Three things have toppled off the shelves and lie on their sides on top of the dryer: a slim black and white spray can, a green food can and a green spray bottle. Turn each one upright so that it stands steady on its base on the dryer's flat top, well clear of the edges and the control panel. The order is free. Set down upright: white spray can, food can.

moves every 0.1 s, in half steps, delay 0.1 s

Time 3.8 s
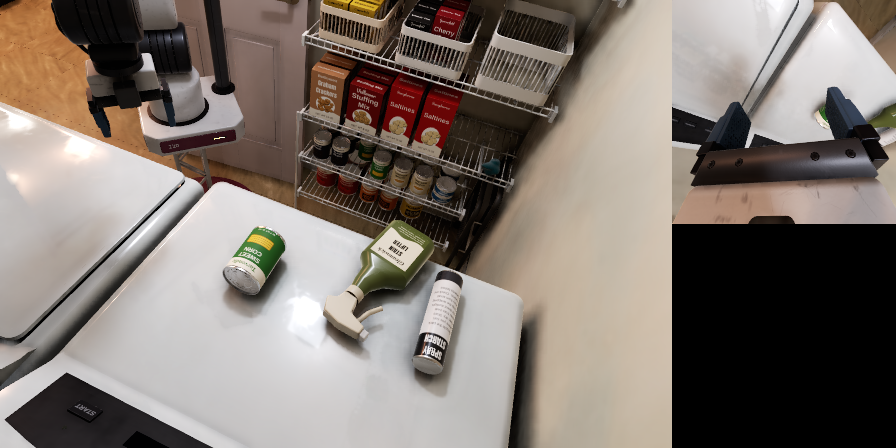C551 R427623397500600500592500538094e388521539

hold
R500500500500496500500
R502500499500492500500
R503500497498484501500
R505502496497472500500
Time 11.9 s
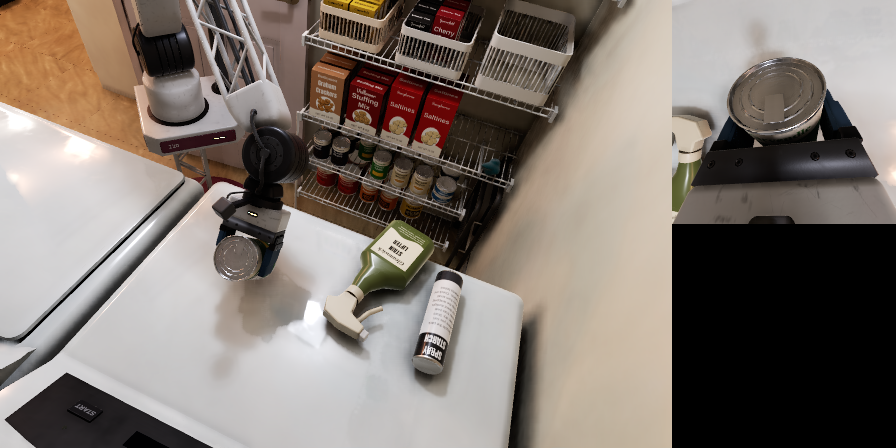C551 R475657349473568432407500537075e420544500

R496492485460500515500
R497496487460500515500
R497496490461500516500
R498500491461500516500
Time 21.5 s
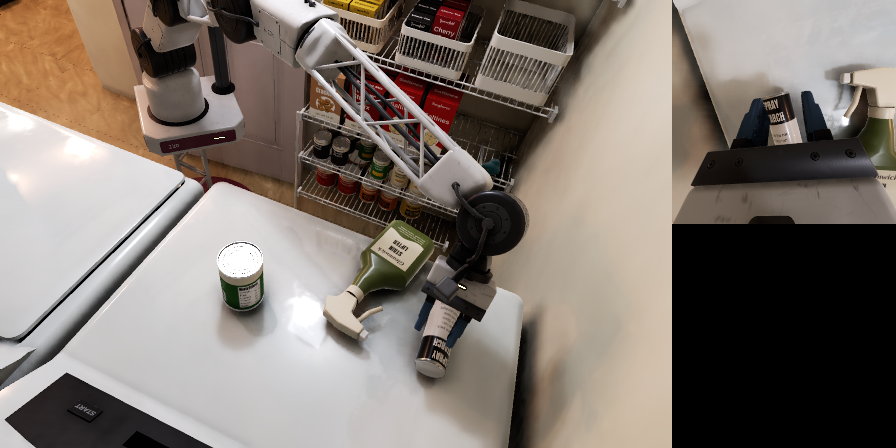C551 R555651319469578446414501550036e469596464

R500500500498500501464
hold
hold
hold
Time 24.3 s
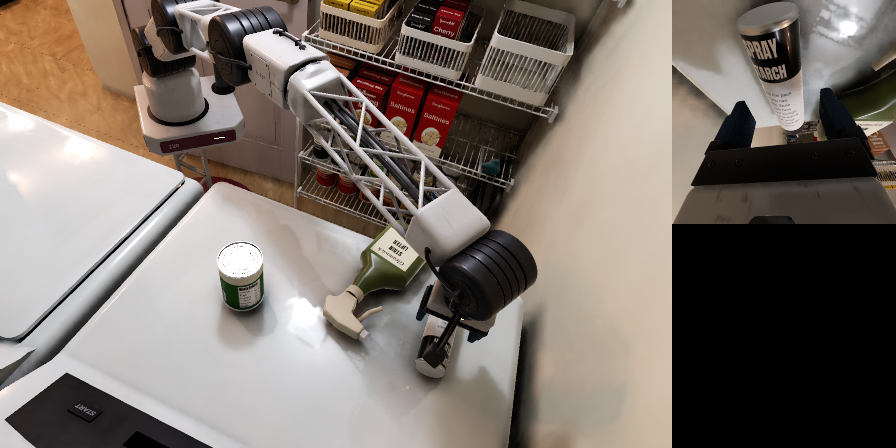C551 R565664331506599514408500539080e469610449

R505556509
R504544507
R501532504
R501518502500500500460
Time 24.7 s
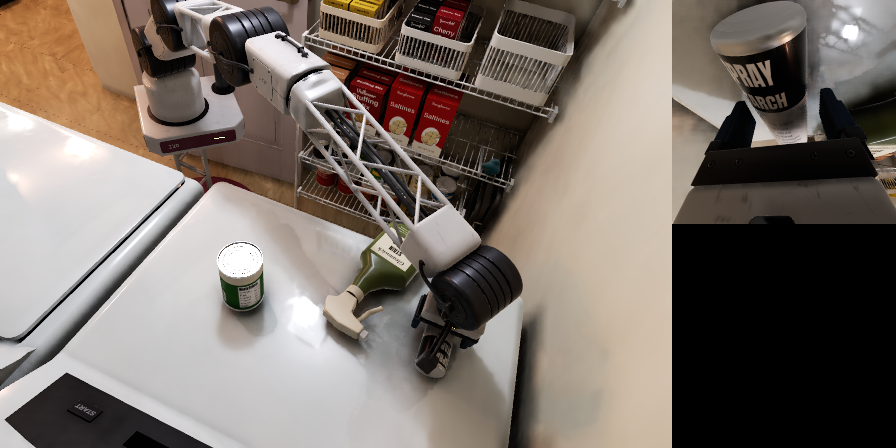C551 R566674332506599514408500539080e469611450

R501506502500500500460
R501504502500500500460
R500502500500500500460
R500500500500500500460
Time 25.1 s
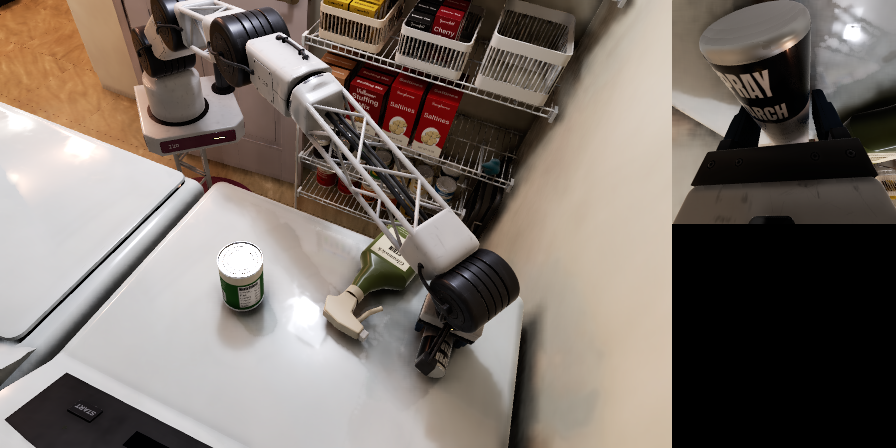C551 R566676332506599514408500539052e469611450

R500500500500500500460
R500500500500500500490
R500500500500500500490
R500500500500500500490
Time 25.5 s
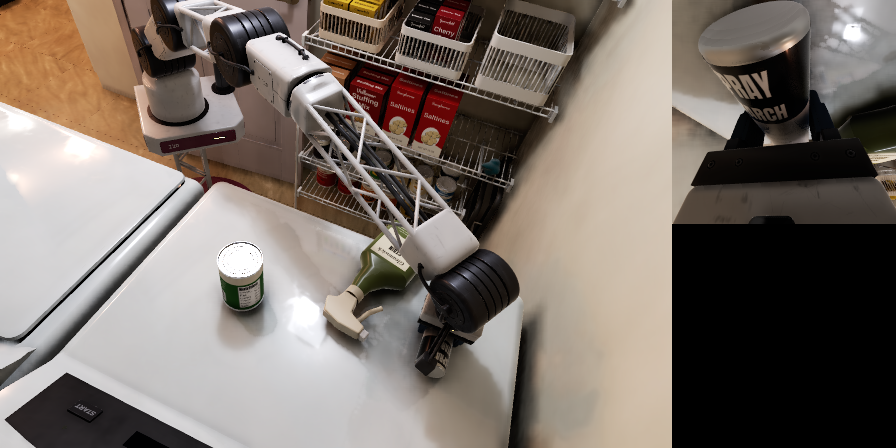C551 R566676332506599514408500539051e469611450

hold
hold
R499492498494502502500
R497482497488502505500
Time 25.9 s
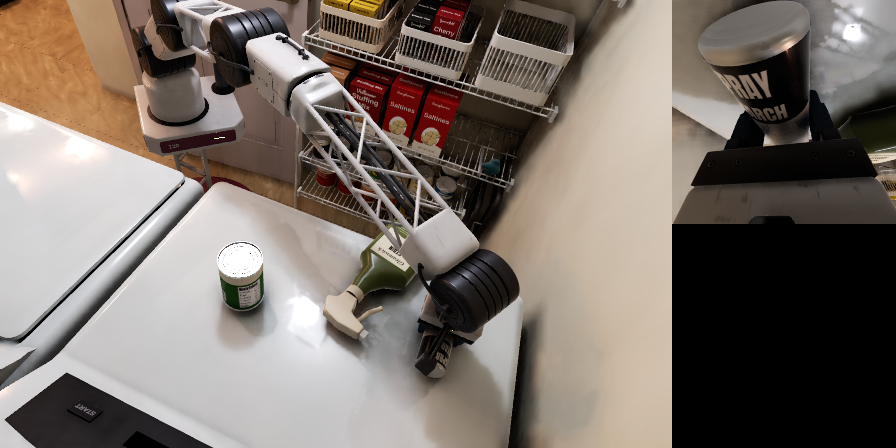C551 R566675332506599513408500540051e469611450

R496466495481504508500
R495454491475504510500
R493444488470506514500
R487450485467506517500
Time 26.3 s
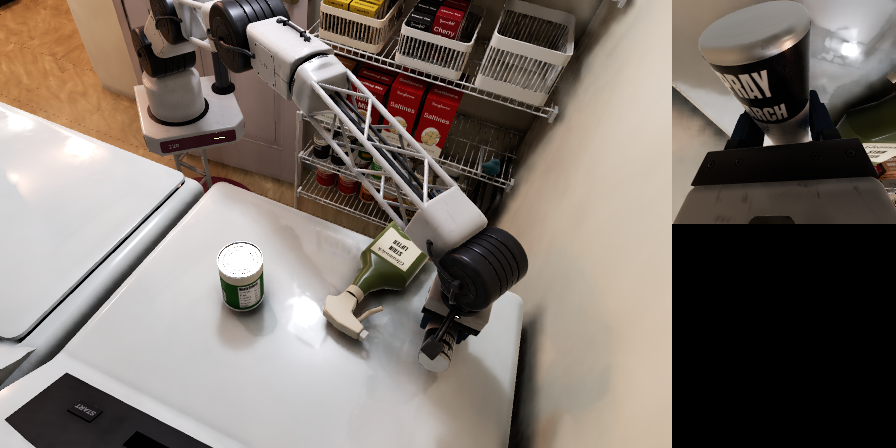C551 R565667330498600496409500543051e469604455

R485454481464506516500
R485462479466506515500
R484462477467506517500
R480468475467506519500
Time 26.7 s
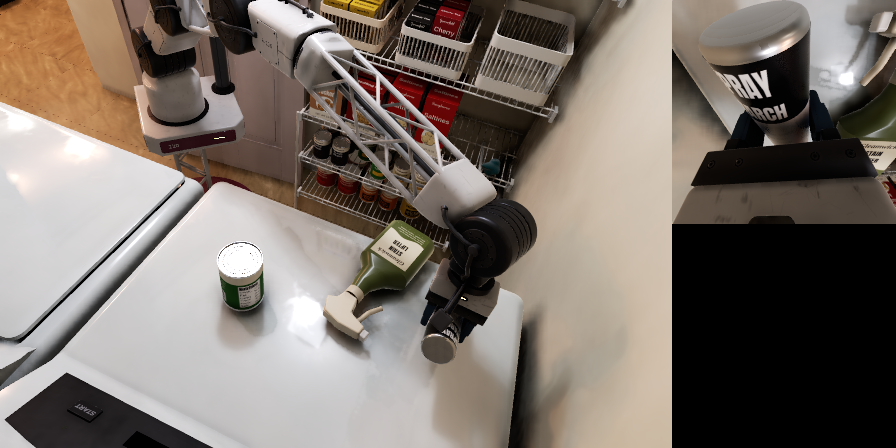C551 R561659326486595472411501546051e469598460

R478468474467508519500
R477472472466508518500
R477472472466506518500
R477472472467506519500
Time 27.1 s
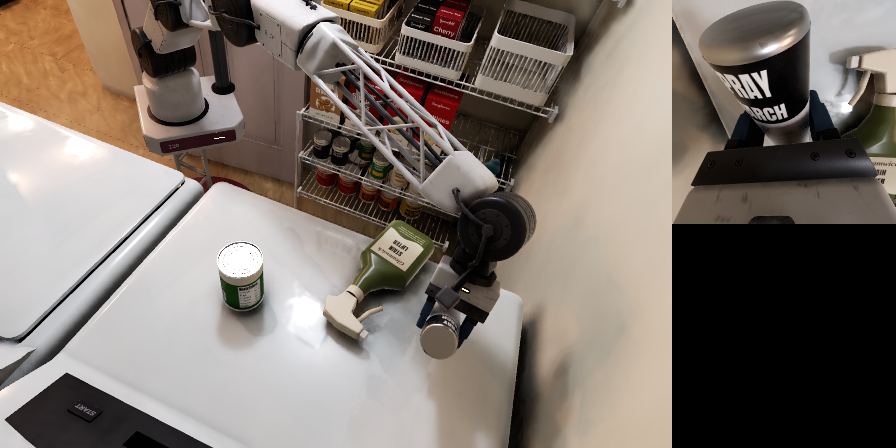C551 R557653320472582451414501551051e470596463

R477476472470506520500
R478480474470506520500
R477480475467508519500e505518503
R478482477467508519500
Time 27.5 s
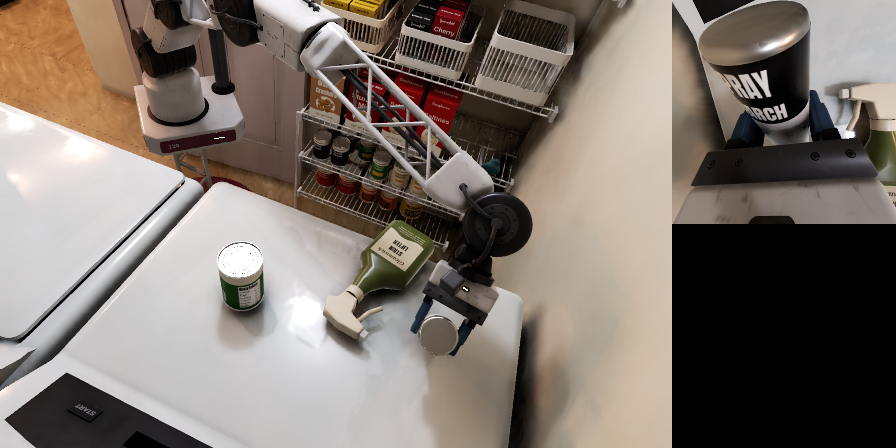C551 R552648314459564435416501555051e471598464

R481488477468506521500
R482488478469506523500
R483492483469508523500
R486494486469508523500
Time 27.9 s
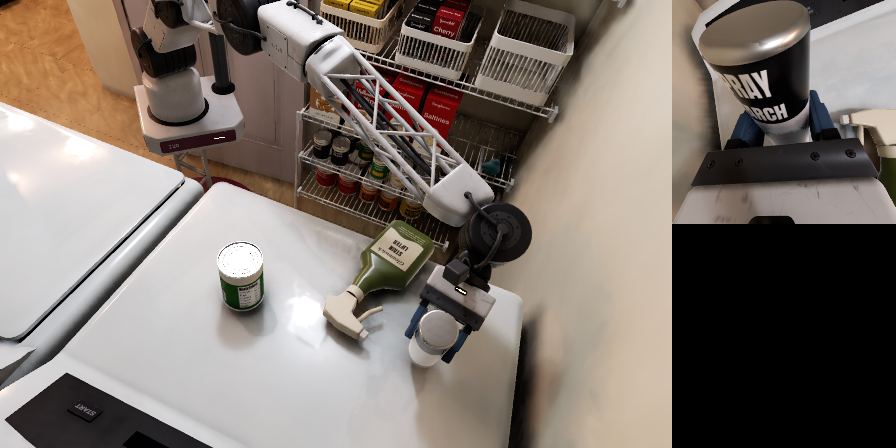C551 R548646310447541426419501558051e472603463

R491498489471506521500
R494498492472506520500
R496496495479504515500
R499498498486502509500
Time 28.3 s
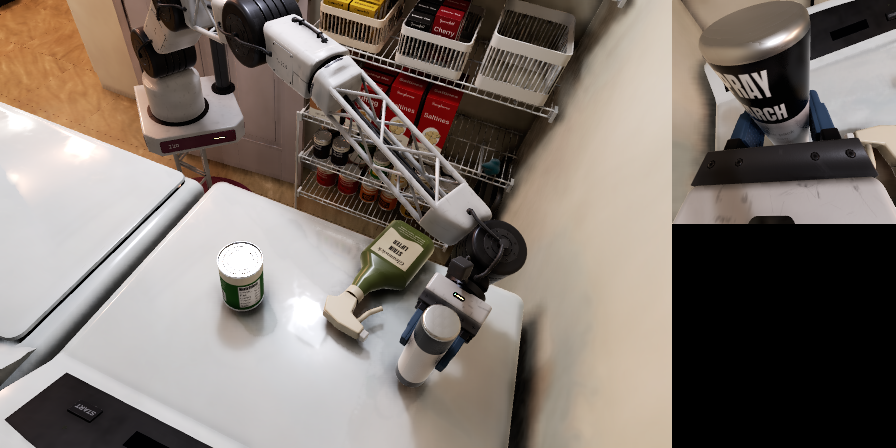C551 R546645308440519422421501561051e474608462

hold
R500502500
hold
hold
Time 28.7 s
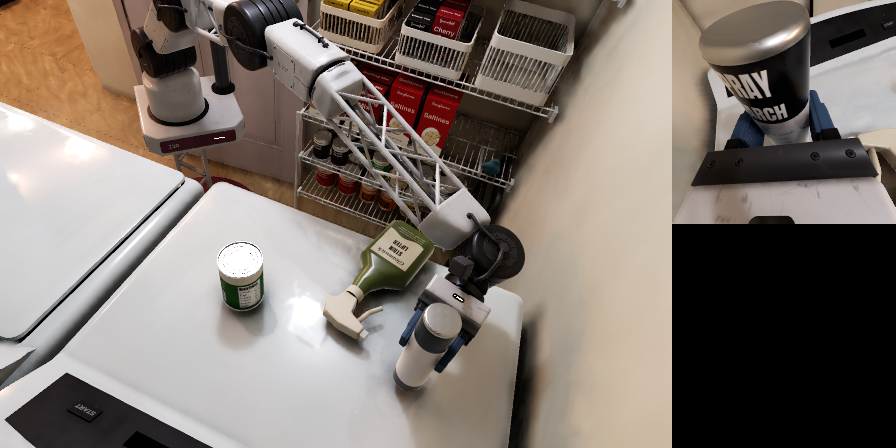C551 R546645308439516422421502562051e474609462

R500508500
R499518498
R499520498
R500514500500500500529
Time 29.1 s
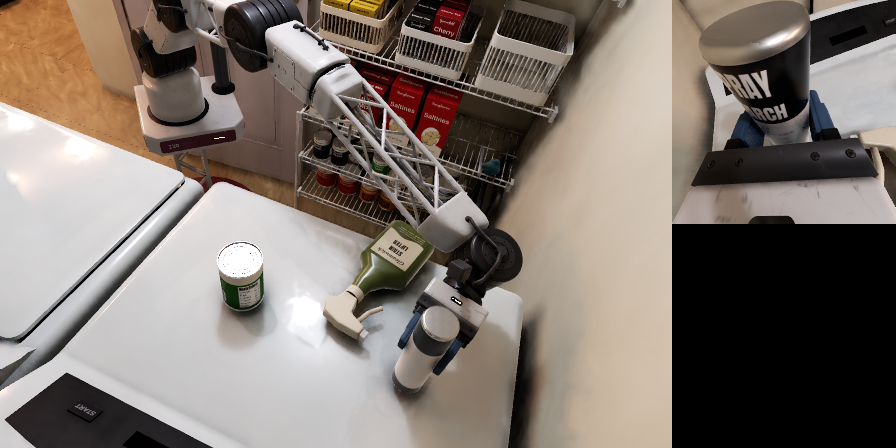C551 R546648308439516422421502562051e475610462

R500508500
hold
hold
hold
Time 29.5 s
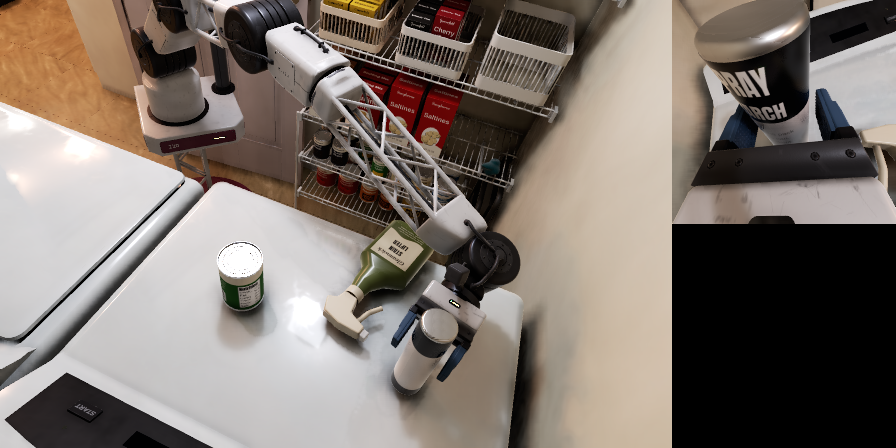C551 R546649308439516422421502562080e475610462

hold
hold
hold
hold
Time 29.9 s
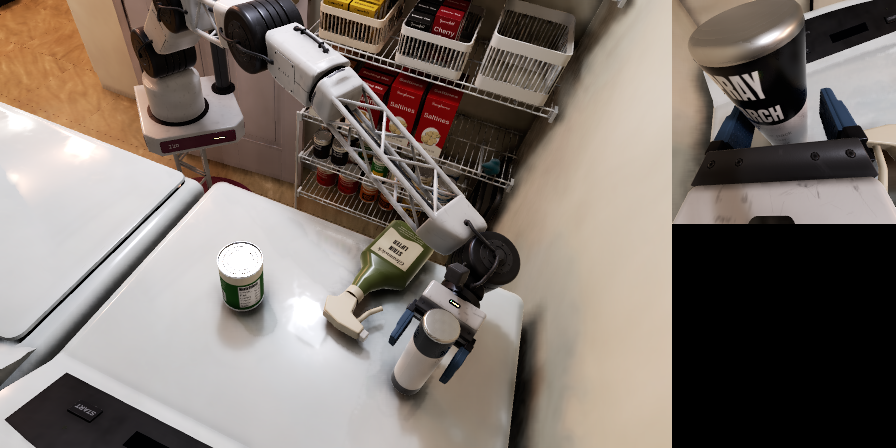C551 R546649308439516422421502562080e475610462

hold
hold
R508500509
R516496520
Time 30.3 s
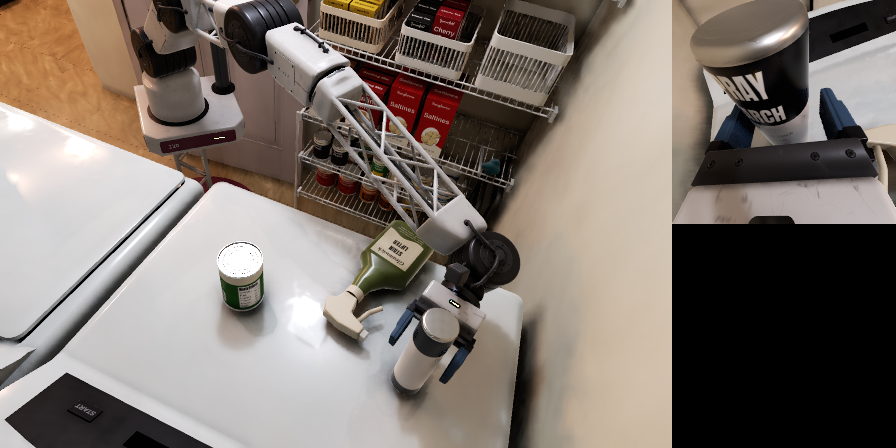C551 R547649308439516422421502562080e475610462

R530492540
R539490554
R537492560509500495500
R524492558518500488472
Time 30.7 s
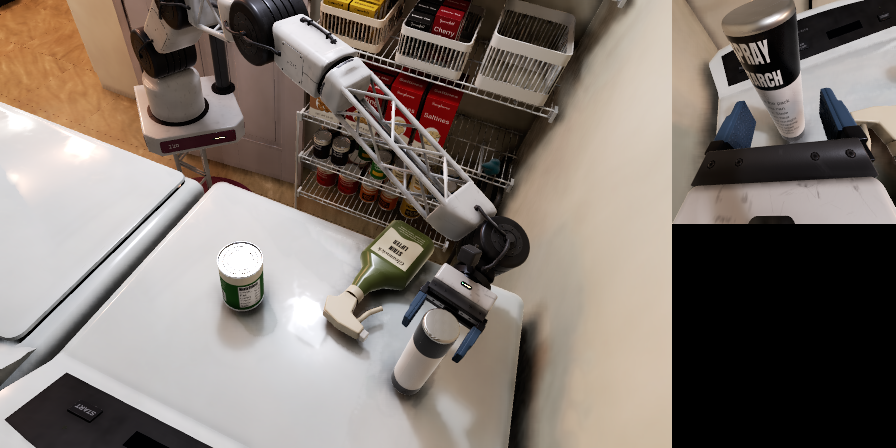C551 R553648318440518422421501562080e477606467

R513494557523500481500
R503502554528500477500
R491504546529500476500
R485506541529500476500
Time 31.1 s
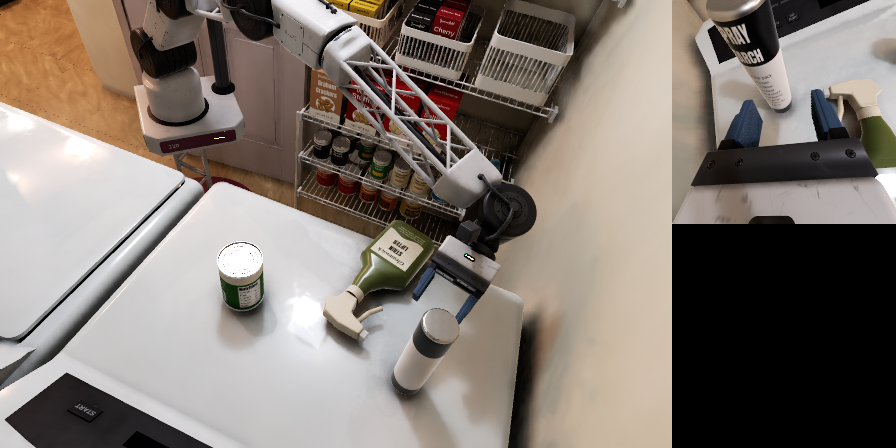C551 R555648330445541428421502562052e474595474

R478508536531500477500
R473508530531498477500
R469512525531498477500
R467512522532500476500
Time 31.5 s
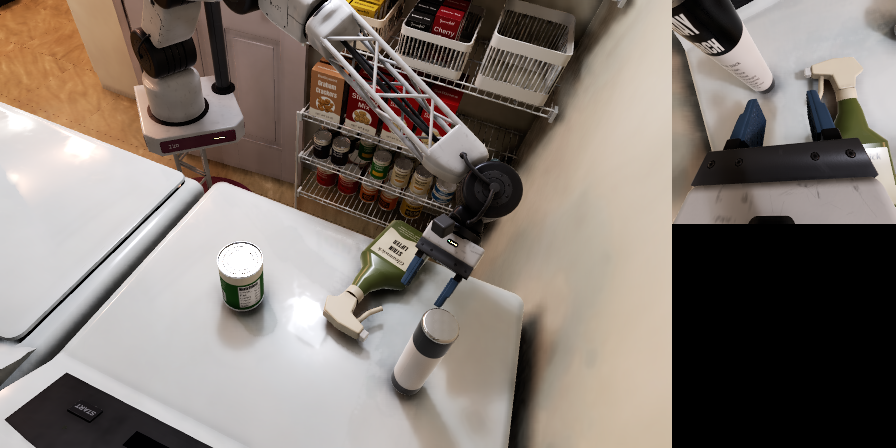C551 R549650337454564439421501561052e466585478

R464514519532500476500
R460512517529500476500e456472503
R459516516529500476500
R460516515531500477500
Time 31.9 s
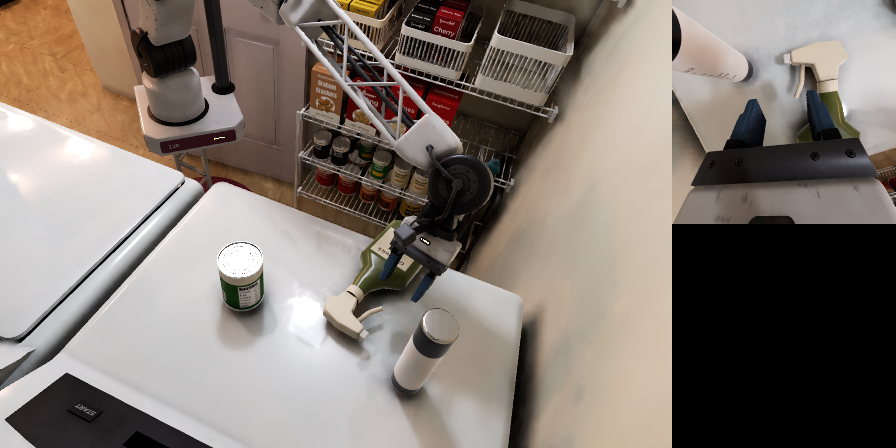C551 R541653341467583455421502561052e458578479

R459518513531500477500
R462520513531498477500
R462518513529498476500
R466518515529500476500
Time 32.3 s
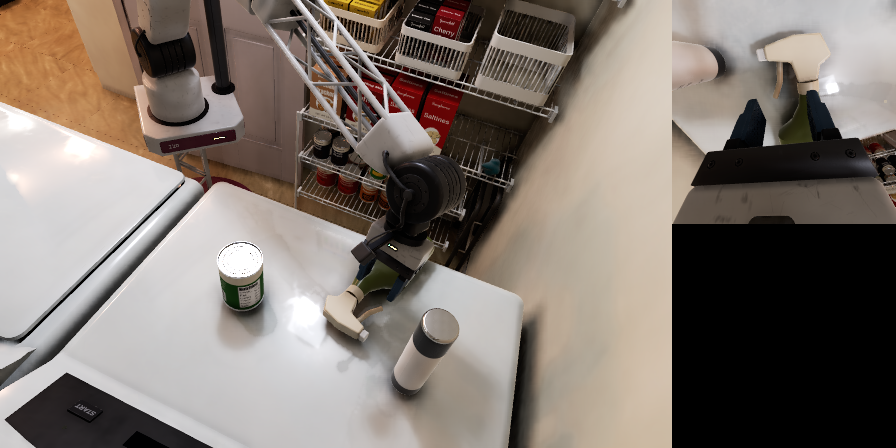C551 R533657343482595474421502561052e449574477

R470518514529500479500
R476518515526500481500
R483512511519500485500
R491508508512500490500
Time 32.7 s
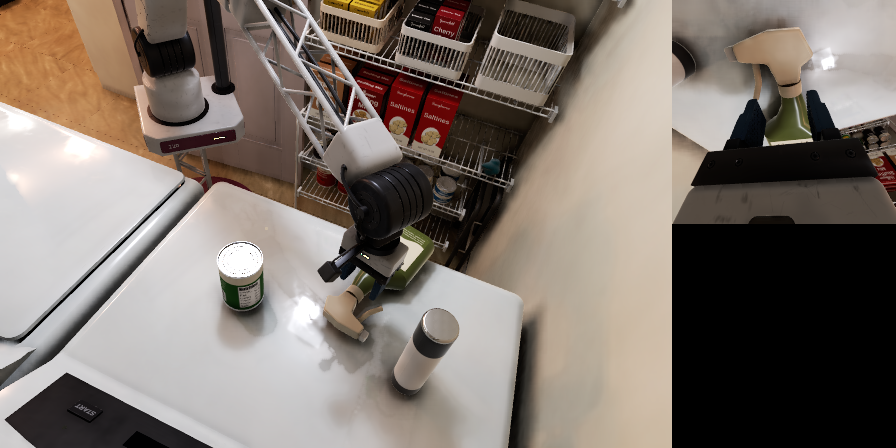C551 R528660346496600492421502561052e444572476

hold
hold
hold
R498518501
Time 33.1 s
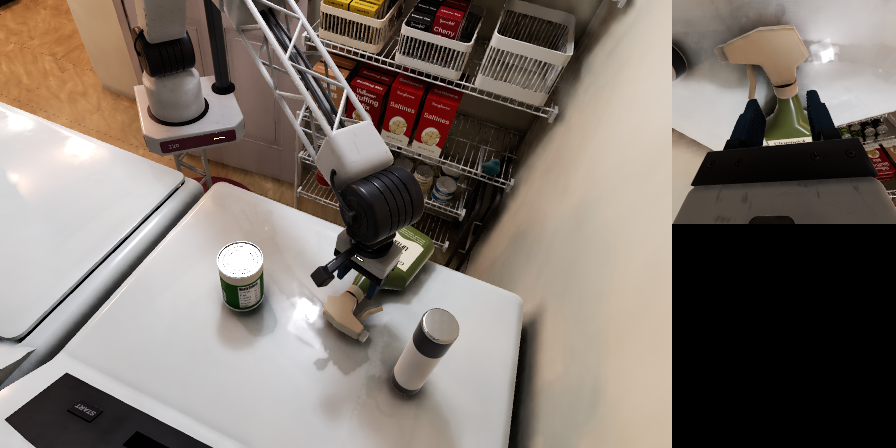C551 R527661347498600494421502561052e443572475

R498538501
R497558500
R497560497
R496548495
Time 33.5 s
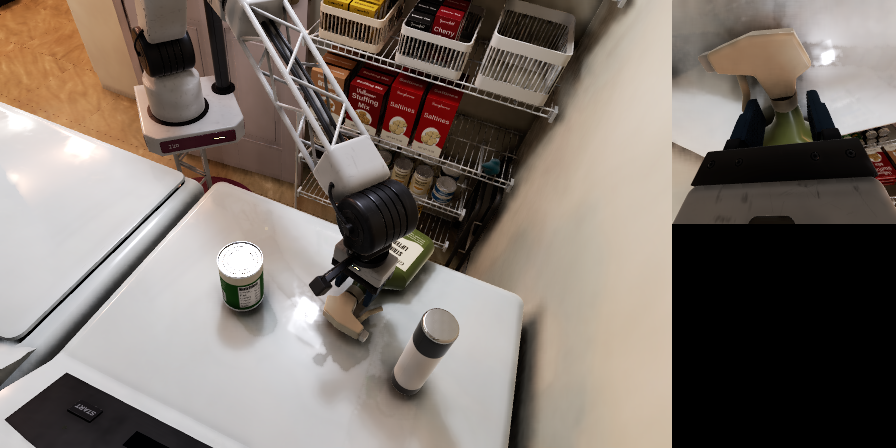C551 R527671347498600495421501561052e444575473

R496526495500500500460
R497512497500500500460
R499506498500500500460
R500502500
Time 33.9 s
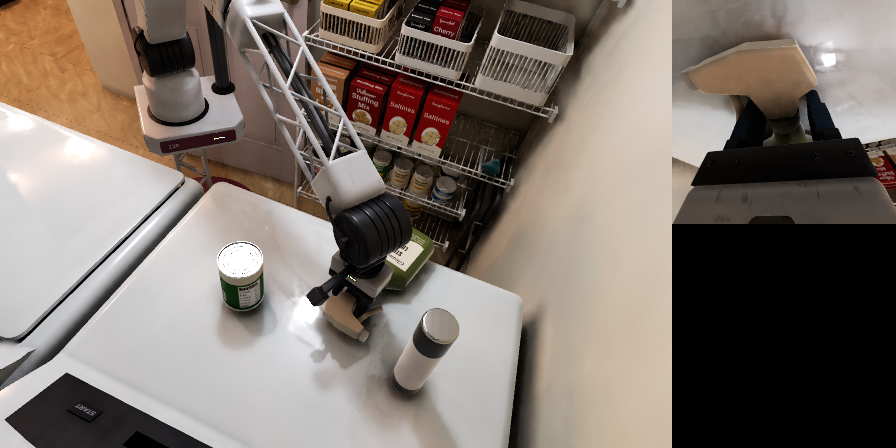C551 R526675346498600495421502561044e444576472

R500500500500500500490
R500500500500500500490
R500500500500500500490
R500500500500500500490
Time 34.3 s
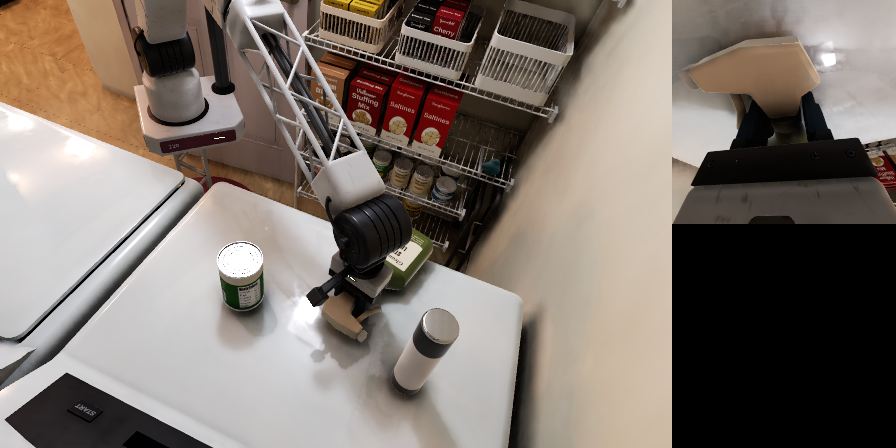C551 R526675346498600495421501561042e444576472

hold
hold
hold
hold
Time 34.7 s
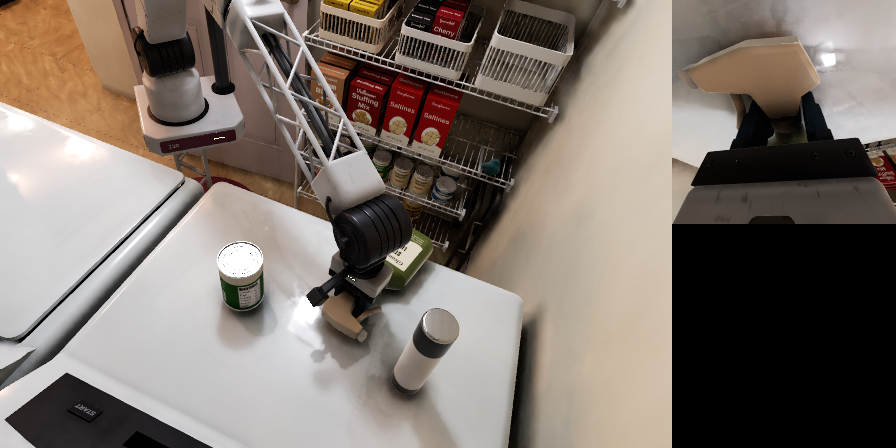C551 R526675346498600495421501561042e444576472

R500488500495500504500
R500470497491500508500
R499444496481500515500
R496424495476500517500
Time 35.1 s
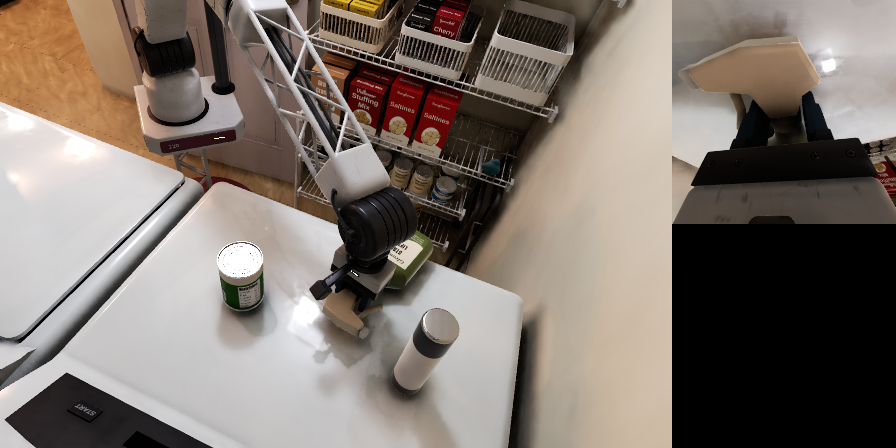C551 R526670345491599486421501561042e445574475

R495412494472500520500
R492410494471500521500
R490418490471502521500
R488422489471502521500
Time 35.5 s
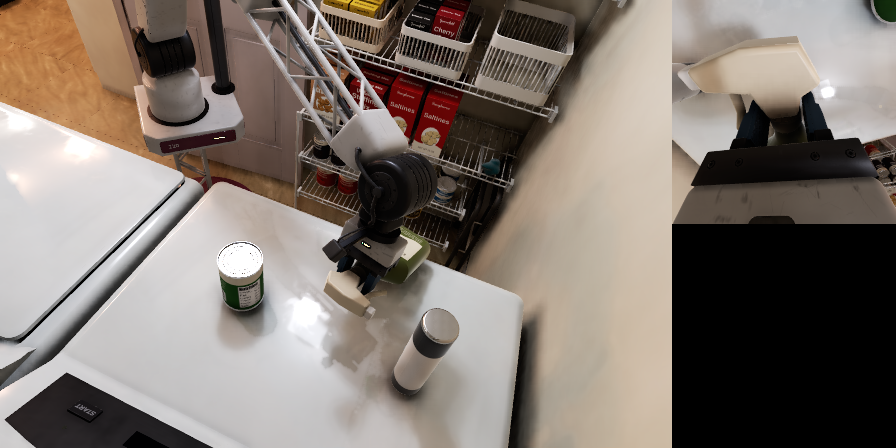C551 R524653343474590464421502561042e445568482

R486432486472500523500
R484436484471500521500
R484438484471500521500
R484442484471502521500
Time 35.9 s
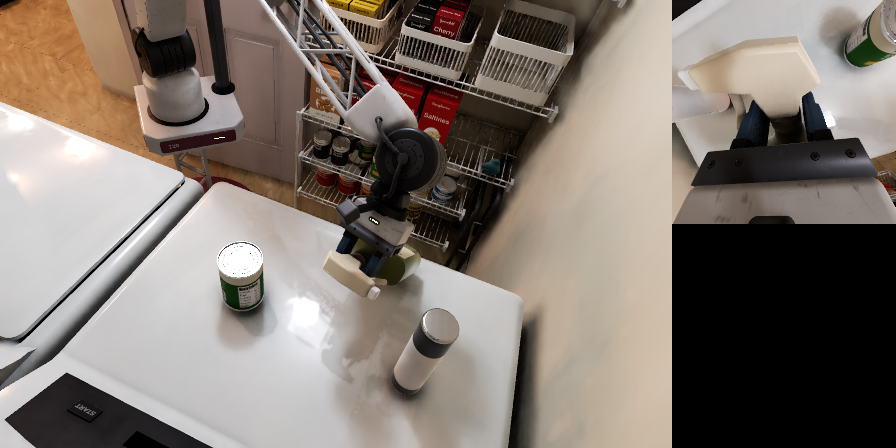C551 R520640340459573445421501561042e446566486

R484448484471502521500e500506510
R483452483471500521500
R484454484471500524500
R484458484471500524500
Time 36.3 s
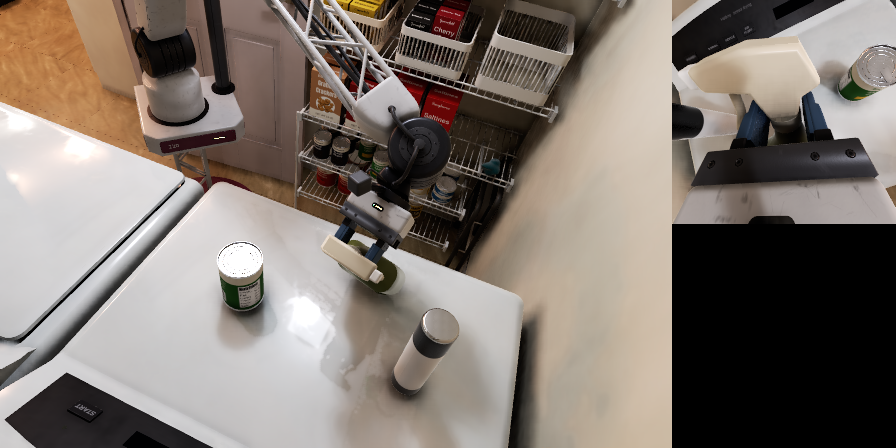C551 R517630336448550431421501561042e446568488

R486466486469500523500
R486470486469500523500
R488478489469502523500
R490482490469502523500
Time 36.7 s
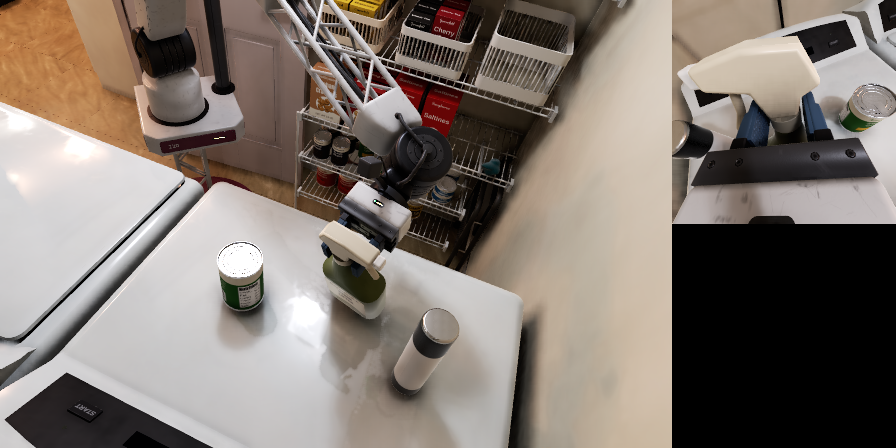C551 R514624333441523423421502561042e447570487

R492488494472502523500
R495492494474500522500
R497494497479500515500
R499498498485500510500
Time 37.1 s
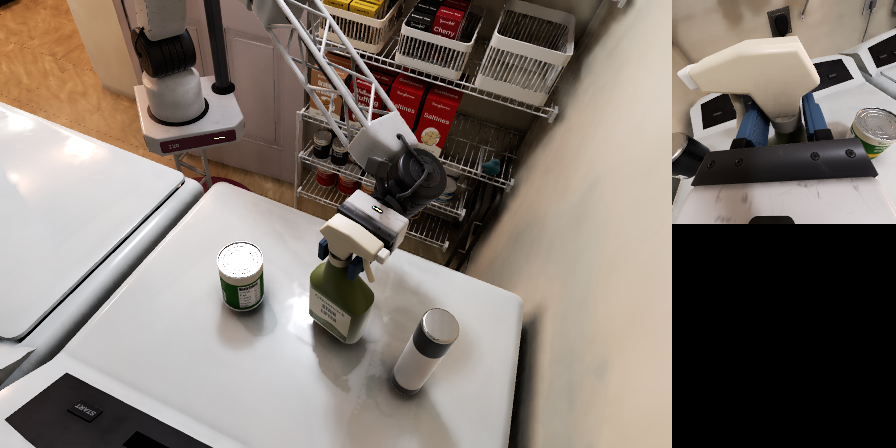C551 R513623331439498421421502561042e449574485

hold
hold
hold
hold
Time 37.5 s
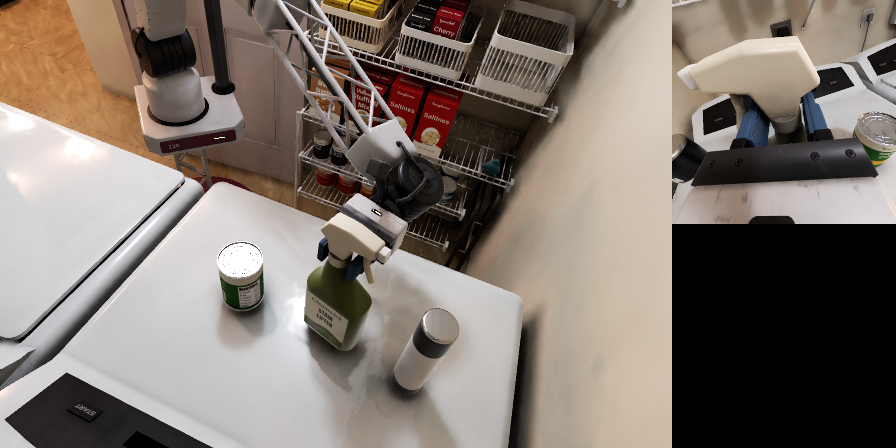C551 R513623331439495421421502561042e449575485

R500506500
R499516498
R499520498
R499516498498500501510
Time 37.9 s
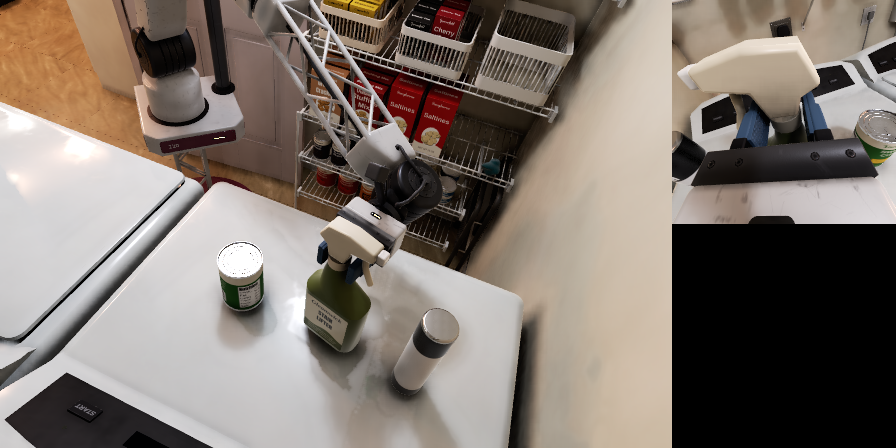C551 R513626331439495421421502561042e449576484

R500508500498500501508
R500504500500500500500
hold
hold
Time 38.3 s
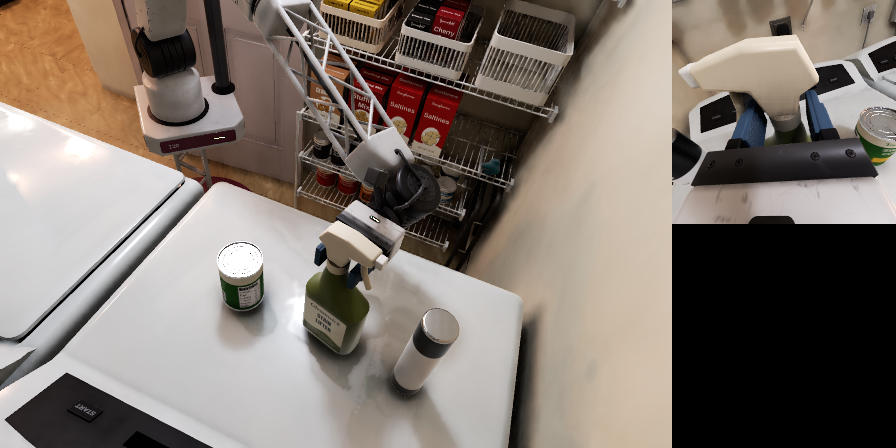C551 R513627331439495421421501561050e449576484

hold
hold
hold
hold
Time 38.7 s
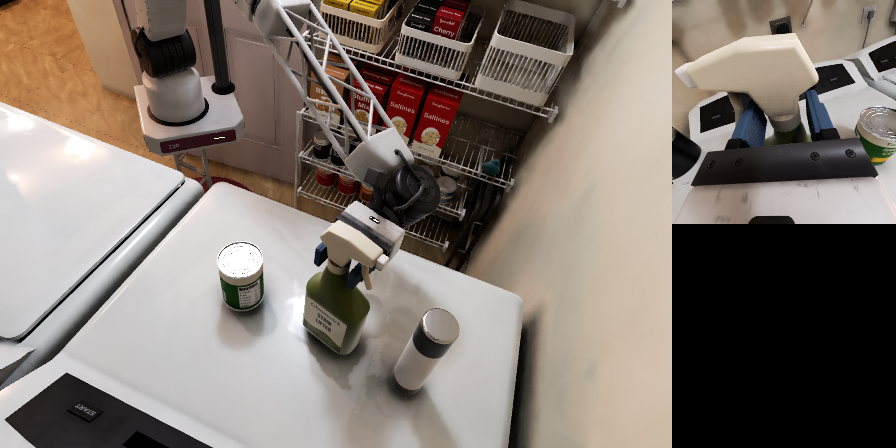C551 R513627331439495421421502561050e450576484

R508500509
R515502521
R530502540
R542500554
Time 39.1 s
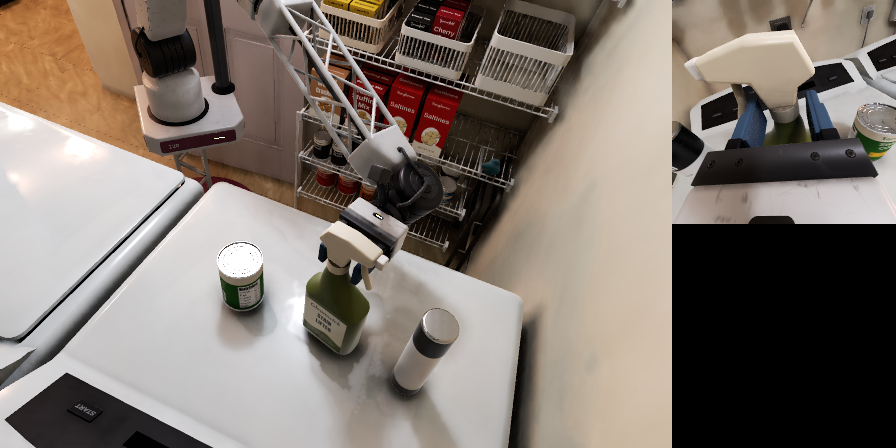C551 R516627336439495421421501561050e451576486

R548484562
R547466560500500500540
R547452560500500500540
R540450555500500500540
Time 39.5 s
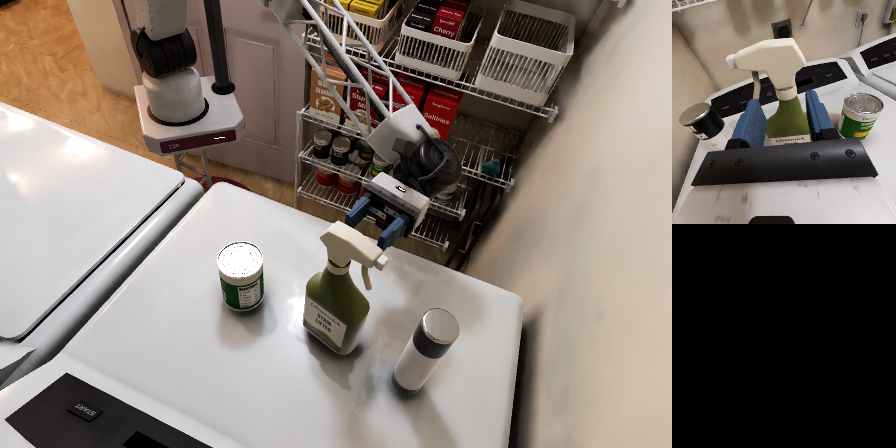C551 R526621348439494421421502561057e453572493

R530458540500500500537
R517472524
R509488511
R504496505
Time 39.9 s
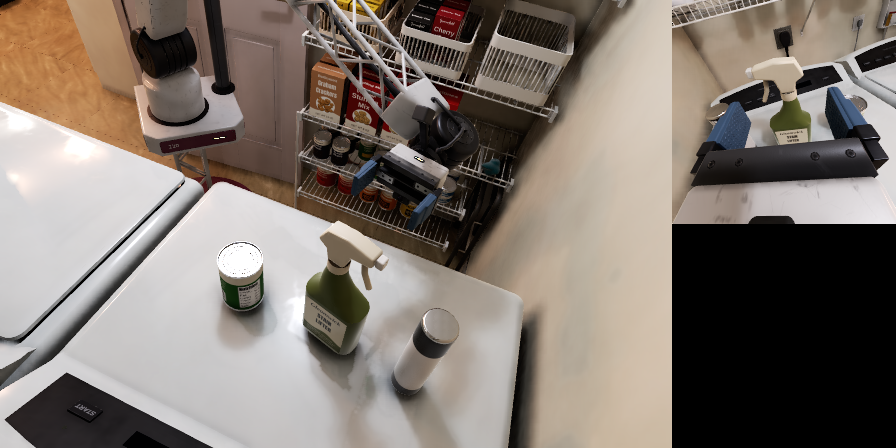C551 R530615355439494421421502561094e454569497

hold
hold
hold
hold
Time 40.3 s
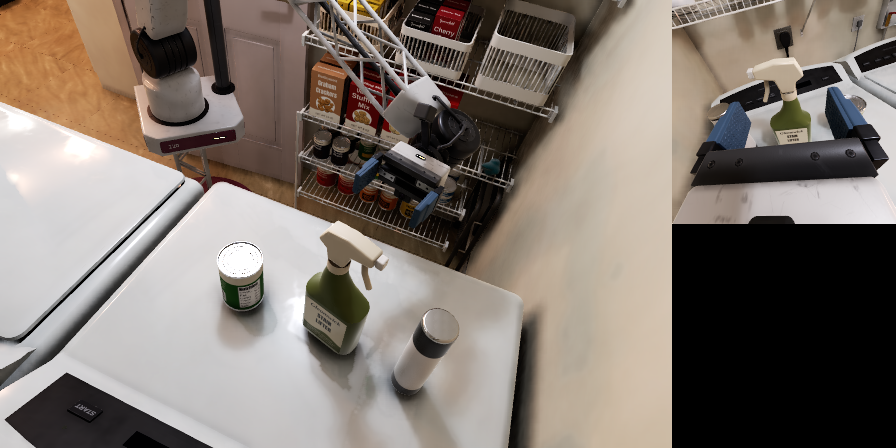C551 R531615355439494421421502561094e454569497

hold
hold
hold
hold
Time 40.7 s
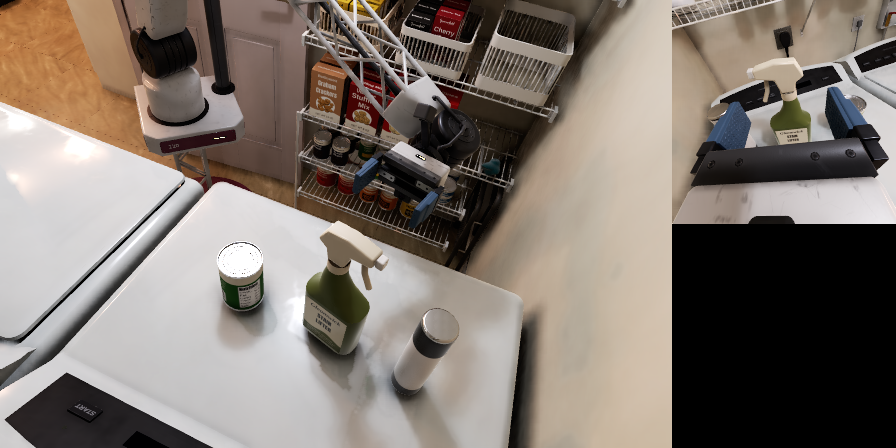C551 R531615355439494421421502561094e454569497

hold
hold
hold
hold
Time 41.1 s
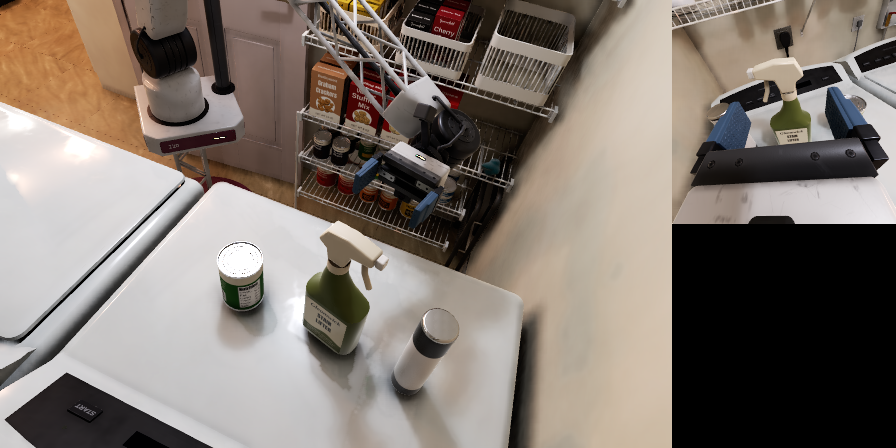C551 R531615355439494421421502561094e454569497

hold
hold
hold
hold
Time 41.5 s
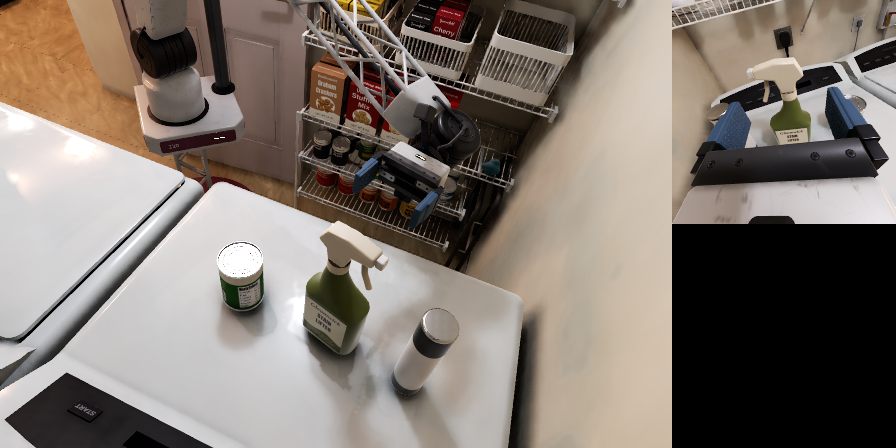C551 R531615355439494421421502561094e454569497

done
